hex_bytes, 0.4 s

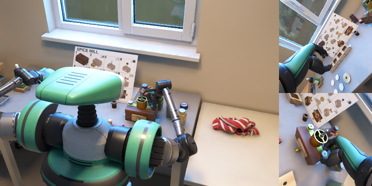R 73 962 1281, 1 100 0, -30 0 95, 32, tips 15 23 124, 24 70 125, 7 70 125, -10 40 66, -22 40 59. L -447 814 1264, -6 89 45, -56 34 -76, 33, tips 16 -23 124, 24 -70 125, 6 -71 125, -10 -40 66, -21 -39 60. Base. Camera 1064, 0 57 83, 100 0 0

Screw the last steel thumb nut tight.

800800800800800800F2F8028717F47F87C17F58077CB7F4800800800800800800800800800800800800A79800800800800800800800800800800800800800800800800800800
